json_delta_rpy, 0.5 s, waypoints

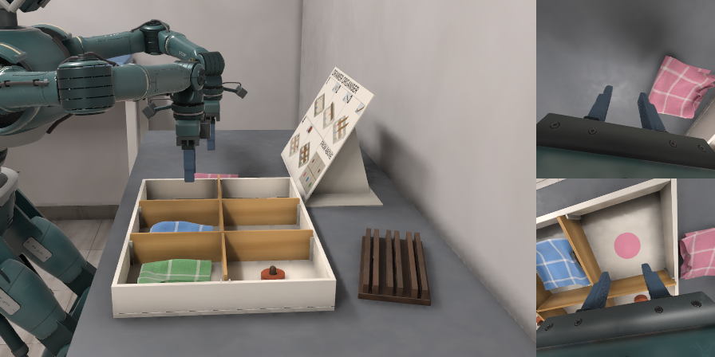R 431 -187 904, 1 -1 -100, 3 100 -1, 52. L 478 122 885, 0 4 -100, 1 -100 -4, 43. Base. Camera 466 -1467 1321, 10 94 -32, 100 -10 2

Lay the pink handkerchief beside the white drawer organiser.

{"right": {"position": {"x": 24.7, "y": 134.8, "z": -15.0}, "rotation": {"roll": 0.8, "pitch": -0.1, "yaw": -1.0}}, "left": {"position": {"x": -3.7, "y": 129.3, "z": 1.3}, "rotation": {"roll": -0.2, "pitch": 0.3, "yaw": 0.0}, "grip": 0.40}, "base": {"forward": 0.0, "left": 0.1, "turn_left": 0.0}}
